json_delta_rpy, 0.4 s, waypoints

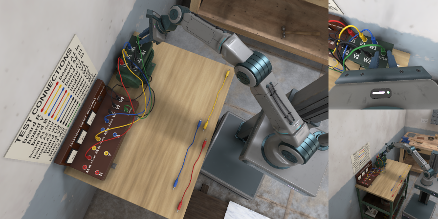R -51 -782 187, 37 -60 -71, -85 -52 0, 23. Base. Camera 440 -411 1171, -25 -12 -96, -49 87 2

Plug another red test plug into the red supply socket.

{"arm": {"position": {"x": 22.2, "y": 48.4, "z": 32.2}, "rotation": {"roll": 5.0, "pitch": 3.0, "yaw": -7.2}}}
